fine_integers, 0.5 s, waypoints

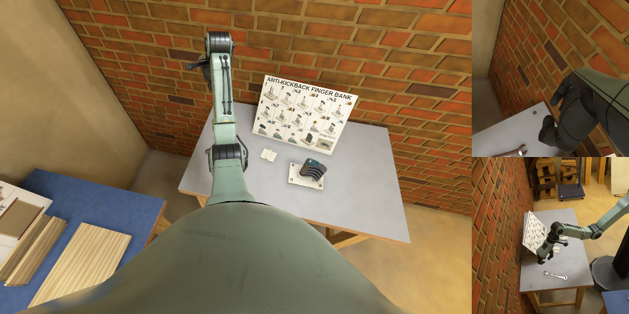R 802 154 1155, 2 1 -100, 93 38 2, 12, tips 22 34 128, 23 78 131, 8 52 89, -13 49 80. Base. Camera 99 4 1709, 53 3 -85, 5 -100 0
80154,15359,115481,17448,25979,293,1180,2234,3442,12844,2338,7818,13052,835,5246,8931,-1337,4852,7965,0,0,0

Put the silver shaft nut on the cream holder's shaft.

80134,15356,115518,17477,25973,358,1206,2239,3544,12826,2336,7849,13093,834,5265,8850,-1339,4893,7960,11946,15,19
